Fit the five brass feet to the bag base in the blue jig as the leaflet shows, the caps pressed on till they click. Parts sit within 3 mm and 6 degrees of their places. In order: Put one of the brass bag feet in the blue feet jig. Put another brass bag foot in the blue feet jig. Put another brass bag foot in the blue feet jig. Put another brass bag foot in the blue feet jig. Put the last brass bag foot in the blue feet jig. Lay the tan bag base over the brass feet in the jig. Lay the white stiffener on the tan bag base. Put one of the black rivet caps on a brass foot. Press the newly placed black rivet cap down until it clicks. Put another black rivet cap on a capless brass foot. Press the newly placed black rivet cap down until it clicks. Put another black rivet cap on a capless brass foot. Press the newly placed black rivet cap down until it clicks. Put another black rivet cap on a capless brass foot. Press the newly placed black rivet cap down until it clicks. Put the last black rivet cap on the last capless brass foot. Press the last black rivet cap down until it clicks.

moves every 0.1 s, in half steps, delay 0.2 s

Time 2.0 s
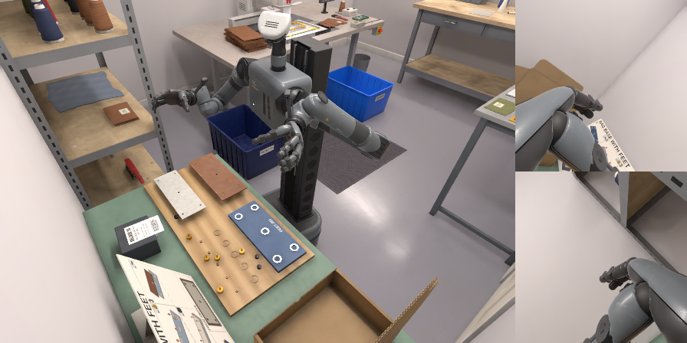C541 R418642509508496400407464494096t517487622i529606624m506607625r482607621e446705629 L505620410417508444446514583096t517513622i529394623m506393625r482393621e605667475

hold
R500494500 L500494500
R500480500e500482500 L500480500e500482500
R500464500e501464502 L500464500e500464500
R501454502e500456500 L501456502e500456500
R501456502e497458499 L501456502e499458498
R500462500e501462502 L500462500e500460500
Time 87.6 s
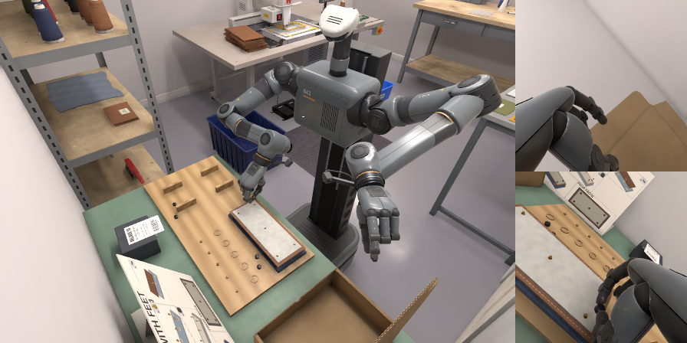C541 R493701443498600499427498432002t516532607i525556609m506545563r486543556e469671538 L558633340500572430501570572029t517485624i526422625m506456575r487460567e639594428

R503532497
R501520498499500502500
R500514500
R500512500
hold
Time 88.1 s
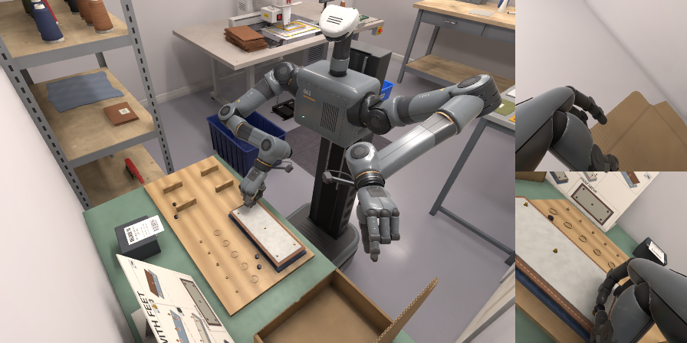C541 R494707442497600498427497432002t517532607i525556609m506545563r486543556e470674539 L558633340500572430501570572029t517485624i526422625m506456575r487460567e639594428

hold
hold
R500502500t501506498i499494497
Rt500501500i500499500
R500500500t500499500i500501500
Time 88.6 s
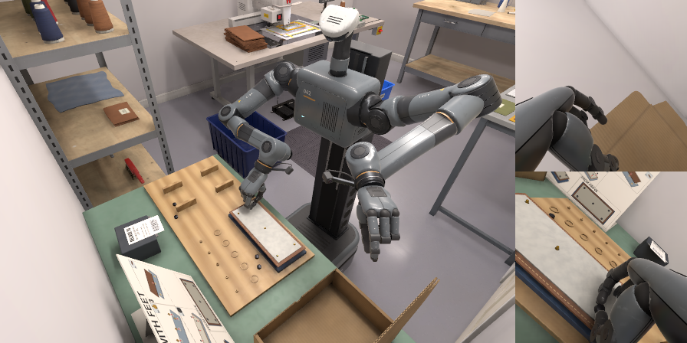C541 R494708442497600498427496432002t517532607i525556609m506545563r486543556e470674539 L558633340500572430501570572029t517485624i526422625m506456575r487460567e639594428

R499496502t500498500i500502500
R500490500t500498500i500502500e494490498
R502484501t500497500i500503500
R503482505i500503500m500500501r500500501
R506486511t501500500i500504500m500499505r500499505
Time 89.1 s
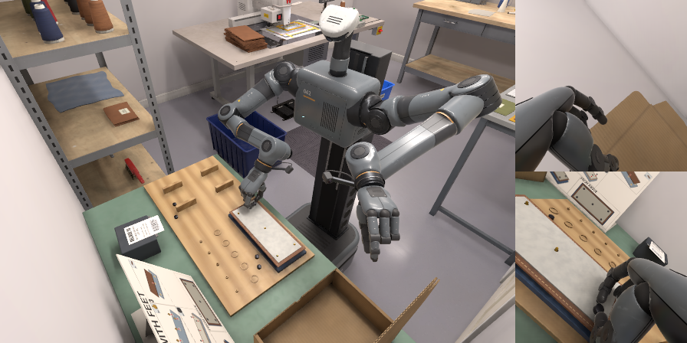C541 R494706442497600498427497432006t517529607i525559609m506545563r486543556e469673538 L558633340500572430501570572029t517485624i526422625m506456575r487460567e639594428

R510494516m500500506r500497506
R511502520m500500506r500498507
R508510515t500501500m500500506r500499505
R503516505m500499505r500500504
R502518501
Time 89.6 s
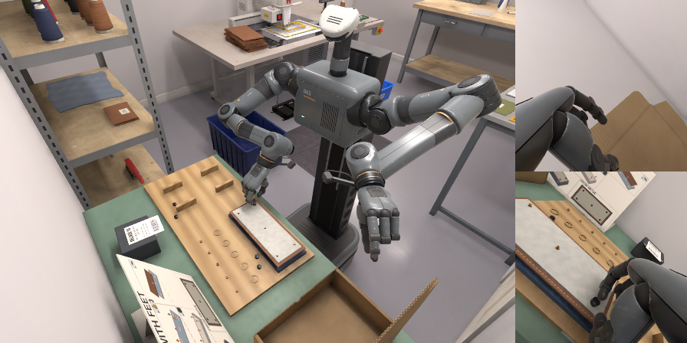C541 R496705446497600498427496432008t517529607i525563609m506544570r487540564e469673540 L558633340500572430501570572029t517485624i526422625m506456575r487460567e639594428

R502518501m500500502
R502524501
R502528501
R500526503i500502503
Ri500502504
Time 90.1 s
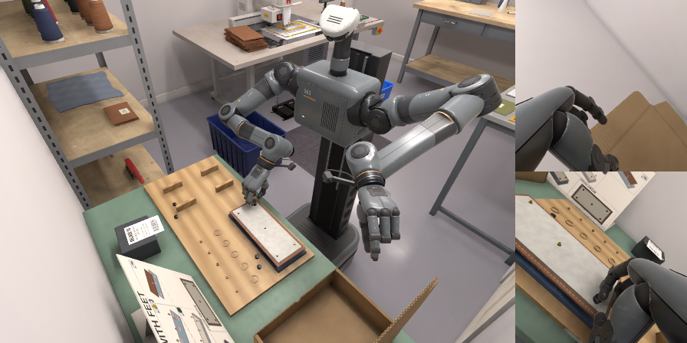C541 R496707446496600496427495432006t517530607i525562606m506544575r487540566e470674541 L558633340500572430501570572029t517485624i526422625m506456575r487460567e639594428

R503524503i500503505
Ri500503506
Ri500504506
R502520504t500497501i501507507
R502500504t500497500i501508506
R496478502t500498500i501509506
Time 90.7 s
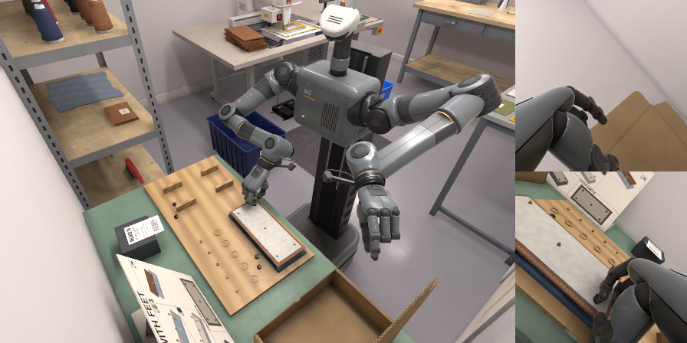C541 R496707446496600495427494432006t517530607i525561607m506544575r487540566e470675542 L558633340500572430501570572029t517485624i526422625m506456575r487460567e639594428

R470462501504502498500e486476501
R442454503501506498500i500500499
R417472507500508500500i500496497
R400492508500510500500i500496497
R394502509500510500500
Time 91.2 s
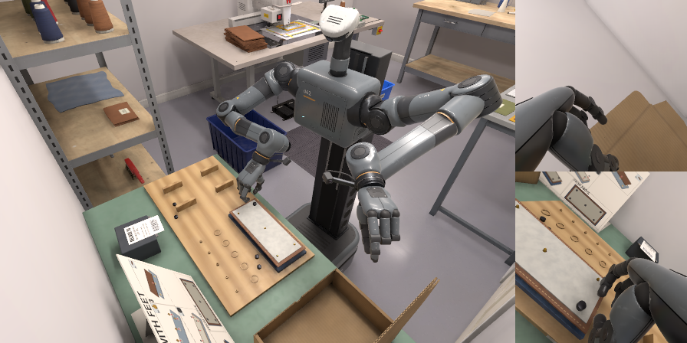C541 R488700447497600498425496434012t517527607i526569611m506544575r487540566e466670545 L558633340500572430501570572029t517485624i526422625m506456575r487460567e639593428

R393504507500510500500
R394504506500510500500e486478528
R396504507500512500500
R394502509499512502500
R394502509499510502500
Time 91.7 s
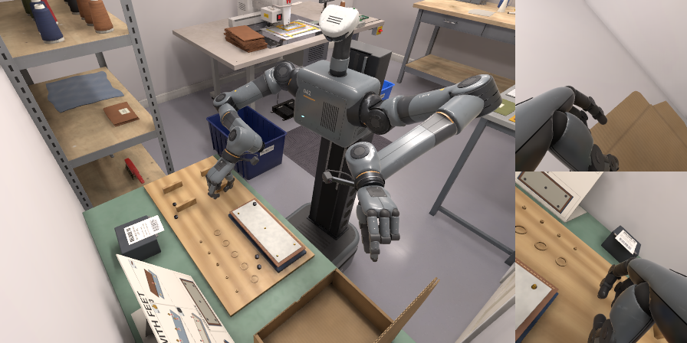C541 R462700449498600499420497440011t517527608i526566609m506544575r487540566e464666552 L558633340500572430501570572029t517485624i526422625m506456575r487460567e639594428

R394502509500510500500
R396502507500510500500
R398506507499510502500
R407512506499510502500e497488492
R432522505
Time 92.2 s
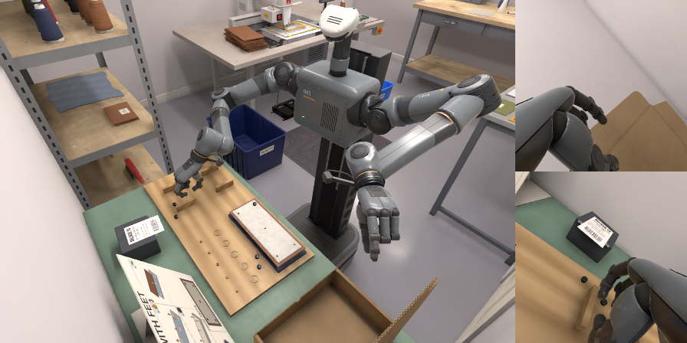C541 R432701451498600499414498449011t517527608i526566609m506544575r487540566e462662555 L558633340500572430501570572029t517485624i526422625m506456575r487460567e639594428

R463530503
R487524502
R497508500
hold
hold
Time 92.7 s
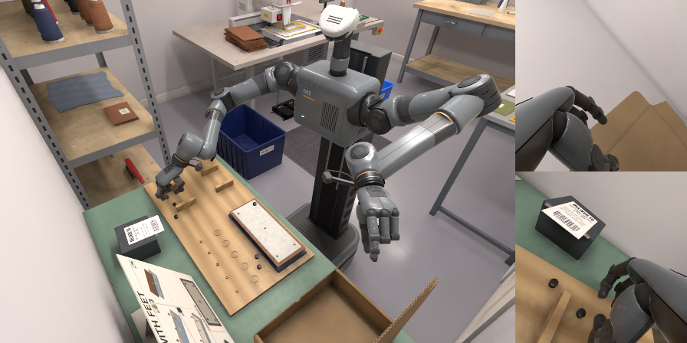C541 R417707453497600499412497452011t517527608i526566609m506544575r487540566e462662553 L558633340500572430501570572029t517485624i526422625m506456575r487460567e639593427

R502516494
R504530490500502500500
R505532488
R505526491
R504520495
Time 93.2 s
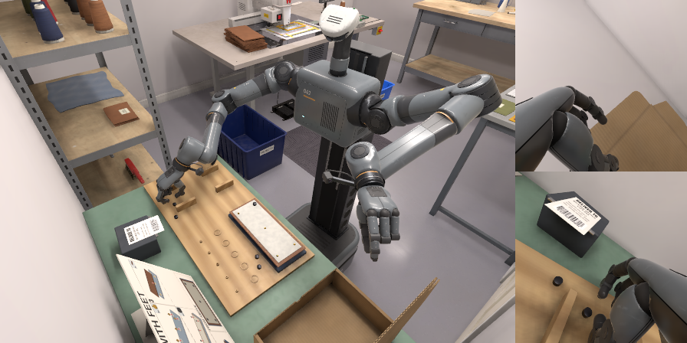C541 R417711451497600499412497453011t517527608i526566609m506544575r487540566e462663551 L558633340500572430501570572029t517485624i526422625m506456575r487460567e639593428

R501516498
R500512500501500498500
R500512500t500501500i500497500
R500508500t500503500i500495500
Rt500503500i500495500
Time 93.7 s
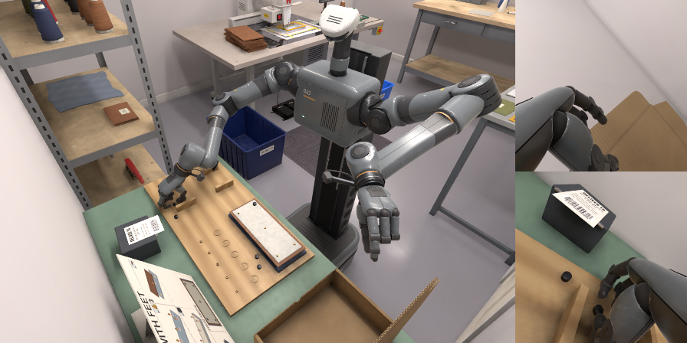C541 R418716450498600499412498453011t517527608i526566609m506544575r487540566e464665550 L558633340500572430501570572029t517485624i526422625m506456575r487460567e639593428

R500502500t500503500i500495500
Ri500495500
R500502500t500502500i500494500
R499504502t500499500i500499499
Rt501503498i500496497m500500499r500500499
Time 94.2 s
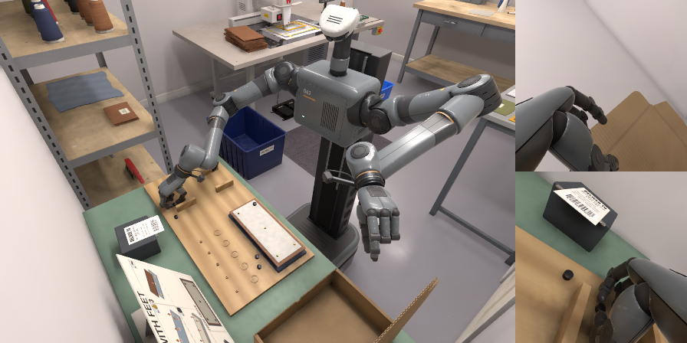C541 R418717450498600499412498453003t517531608i525558610m506544575r487540566e464666549 L558633340500572430501570572029t517485624i526422625m506456575r487460567e639593428

Rt501508497i499492495m500500497r500500497
Rt501511496i499489494
Ri499490494m500500497r500500497
R500500500t502512496i499488494m500500497r500500497
R500494500m500500497r500500497
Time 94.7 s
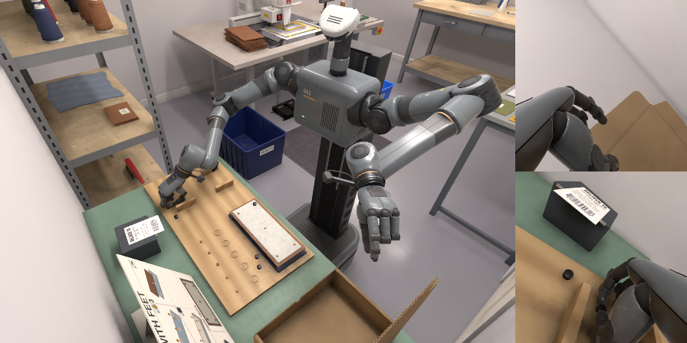C541 R418717450498600499412498453002t517532607i525556609m506544572r487540563e464666550 L558633340500572430501570572029t517485624i526422625m506456575r487460567e639593427

R500486500i499488493m500500497r500500497
R500470500m500500497r500500497
R503454500
R514436496m500500497r500501498e487472502
R530428489500498500500
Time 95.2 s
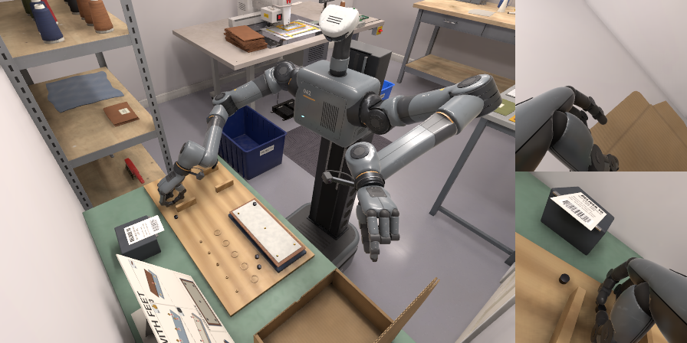C541 R418712450498600499412498453001t516532607i525556610m506544567r487540559e463665550 L558633340500572430501570572029t517485624i526422625m506456575r487460567e639593428

R560450483500494500500
R585478476500490500500m500501498r500501499
R597496473502490501500
R599498472500490500500
R600498470500490500500e507508477
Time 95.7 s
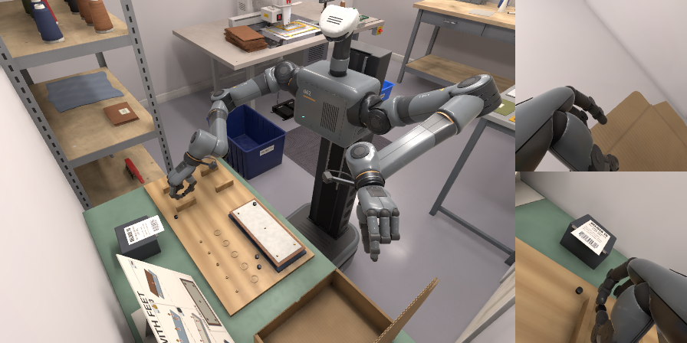C541 R433700446497600499414497449001t516532607i525556610m506545564r487542557e462661550 L558633340500572430501570572029t517485624i526422625m506456575r487460567e639594428

R599498472500492500500
R599498472501492498500
R597498473501490498500
R595496474500490500500
R589500477500492500500e514508462
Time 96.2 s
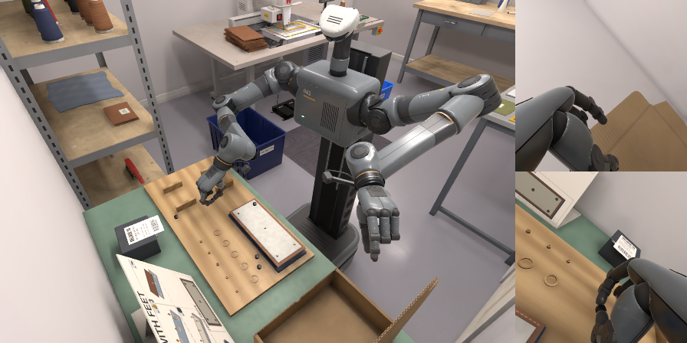C541 R462699437497600499420497441002t516532607i525556610m506545563r487542557e465666540 L558633340500572430501570572029t517485624i526422625m506456575r487460567e639593428

R570506481500494500500e512506468
R547512485e513508476
R522510493
hold
hold
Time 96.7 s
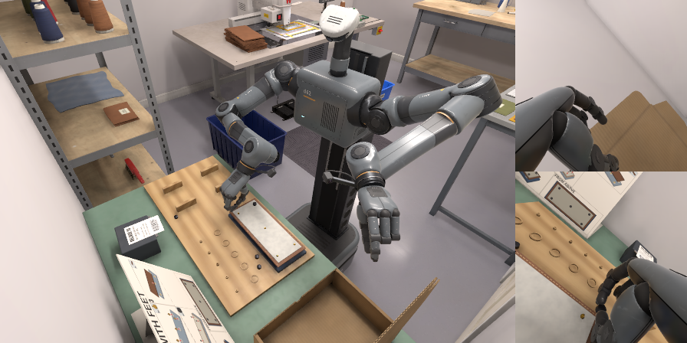C541 R479701432497600498422497437002t516532607i525556610m506545563r487542557e469668533 L558633340500572430501570572029t517485624i526422625m506456575r487460567e639593428

hold
R503516497
R505532494
R504530495
R501520498501498498500
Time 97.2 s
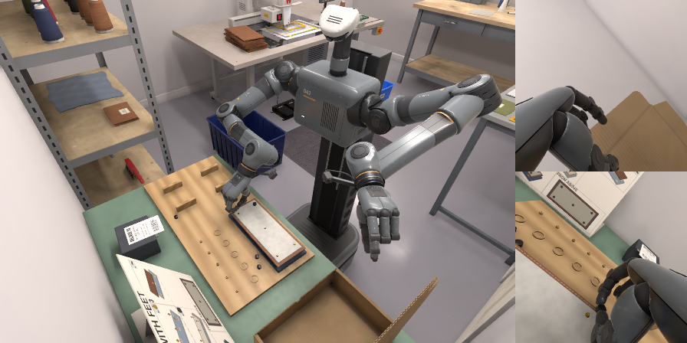C541 R479704432497600498422497437002t516532607i525556610m506545563r487542557e469669533 L558633340500572430501570572029t517485624i526422625m506456575r487460567e639593428

R500514500
R500510500
R502508501
hold
hold
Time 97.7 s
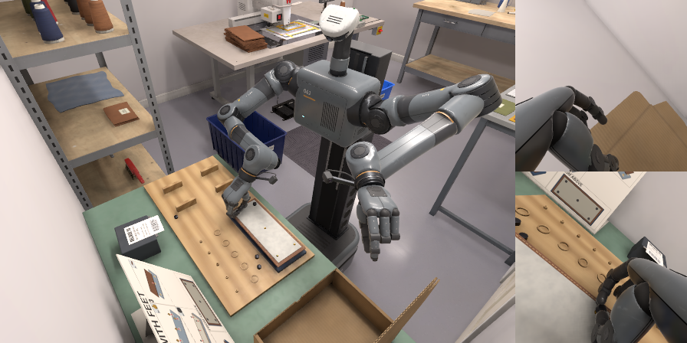C541 R479708431498600499423498437001t516533607i525556609m506545563r487542557e470670533 L558633340500572430501570572029t517485624i526422625m506456575r487460567e639593428

hold
R499500502
hold
hold
R499502502t502506498i499493496
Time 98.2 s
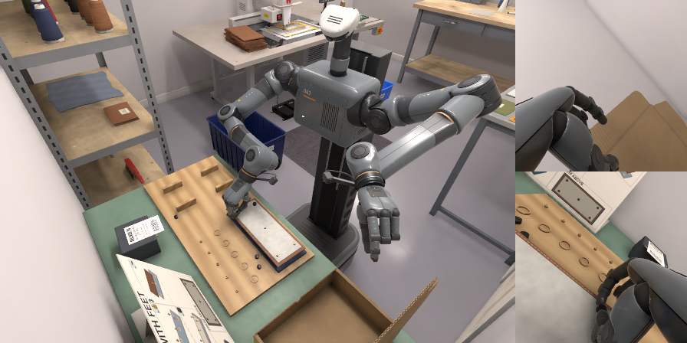C541 R480708431498600499423498437001t516533607i525556609m506545563r487542557e470671533 L558633340500572430501570572029t517485624i526422625m506456575r487460567e639593428

Rt500501500i500499500
R499500502t500499500i500501500
R499496502t500499500i500502500
R500488500t500498500i500502500
R500482500t500497500i500502500
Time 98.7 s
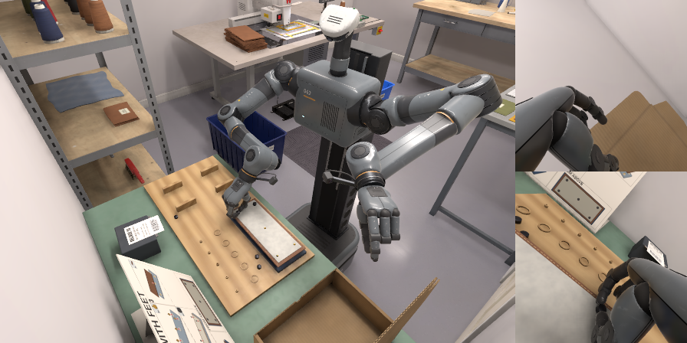C541 R480708432498600499423498437004t516531607i525557610m506545563r487542557e470670533 L558633340500572430501570572029t517485624i526422625m506456575r487460567e639593428

R505482504t500496500i500503500
R508486509t501498500i501505500m500499503r500499503
R510494516t501501500i500504499m500499507r500499505
R511502520m500498507r500499505
R511510515m500500507r500499506
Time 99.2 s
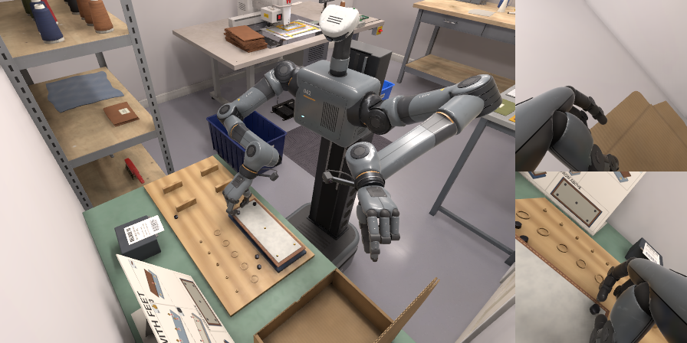C541 R481704433498600499423498437009t516528607i525562610m506544565r487541558e470670533 L558633340500572430501570572029t517485624i526422625m506456575r487460567e639593427

R505514507m500500505r500500505e498502506
R502516501e499500504
R500516500t501500500r500500502e500502503
R500522500500500500500i500500501
R500526503
